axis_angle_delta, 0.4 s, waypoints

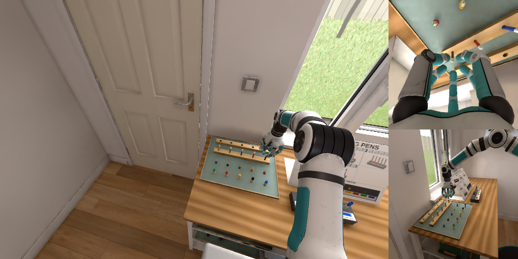R 728 -24 103, 0 0 -100, 99 15 0, 31, tips 0 -23 146, 22 -7 146, 14 19 146, -14 19 146, -22 -7 146. Base. Camera 23 210 845, 70 21 -68, 28 -96 0

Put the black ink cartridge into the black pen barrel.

position: 0.0 -0.1 -0.5; rotation: 0.49 0.87 -0.01 0.3; gripper: 2.7; thumb: 0.0 0.3 0.0; index: -0.3 0.0 0.0; middle: -0.1 -0.3 0.0; ring: 0.2 -0.2 0.0; little: 0.2 0.0 0.0
base: 0.0 0.0 0.0
